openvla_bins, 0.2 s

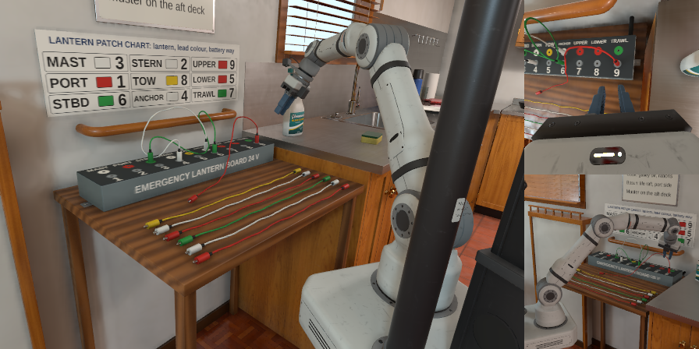R 64 -224 1217, -53 77 34, 49 -4 87, 22. Base. Camera 392, 6 -94 -33

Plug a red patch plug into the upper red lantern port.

117 128 102 106 147 125 52 128 128 128
